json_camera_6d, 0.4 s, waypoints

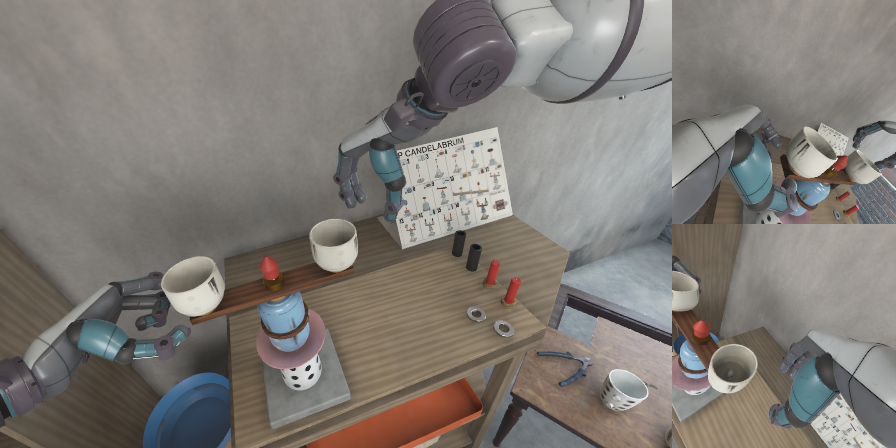R 60 -35 507, 11 80 59, -66 -38 64, 56, tips 22 19 153, 34 96 155, 9 95 155. L -226 130 452, 90 5 42, 33 54 -77, 36, tips 23 -19 142, 23 -97 143, 9 -54 93. Camera 652, -10 -80 -59
{"right": {"position": [0.060, -0.035, 0.507], "rotation": [-0.740, 0.460, -0.490, -0.664, -0.384, 0.642], "gripper": 0.056, "thumb": [0.022, 0.019, 0.153], "index": [0.034, 0.096, 0.155], "middle": [0.009, 0.095, 0.155]}, "left": {"position": [-0.226, 0.130, 0.452], "rotation": [0.264, -0.841, -0.473, 0.335, 0.540, -0.772], "gripper": 0.036, "thumb": [0.023, -0.019, 0.142], "index": [0.023, -0.097, 0.143], "middle": [0.009, -0.054, 0.093]}}

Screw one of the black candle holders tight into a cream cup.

{"right": {"position": [0.128, -0.033, 0.585], "rotation": [-0.570, 0.531, -0.627, -0.815, -0.271, 0.512], "gripper": 0.043, "thumb": [0.021, 0.024, 0.153], "index": [0.034, 0.089, 0.155], "middle": [0.009, 0.088, 0.155]}, "left": {"position": [-0.199, 0.134, 0.463], "rotation": [0.259, -0.841, -0.475, 0.332, 0.540, -0.773], "gripper": 0.036, "thumb": [0.023, -0.019, 0.142], "index": [0.023, -0.097, 0.143], "middle": [0.009, -0.054, 0.093]}}
